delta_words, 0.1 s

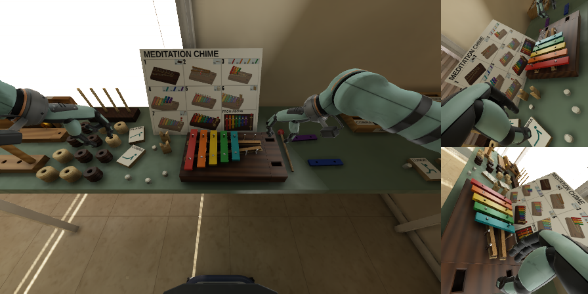R 176 339 324, -1 100 -2, -79 0 61, 36, tips 13 15 104, 18 64 105, 4 64 105. L -301 283 265, 0 100 0, -58 0 -82, 17, tips 12 -19 105, 12 -60 106, 5 -37 62. Base. Head 0 34. Camera 1232, 0 77 64, 100 0 0

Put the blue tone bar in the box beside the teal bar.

R right 33 down 6 near 3 cw 8 tipright 1t500500500i500500500m500500500 L right 0 tipaway 0 open 1t500500500i500500500m500500500 B500500500 E500500
